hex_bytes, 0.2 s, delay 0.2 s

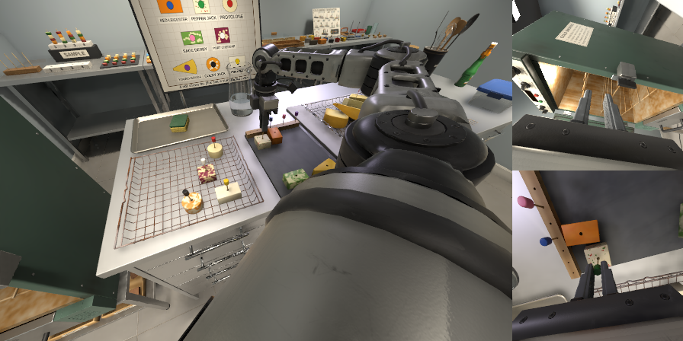R 27 347 531, 0 100 0, 32 0 -95, 13. L -416 302 -39, -80 0 60, 0 100 0, 22. Base. Head -54 48. Camera 442, 0 74 67, 100 0 0

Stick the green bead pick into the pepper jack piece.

7FE7FE81380080080084E800800800800800800CCA800800800800800
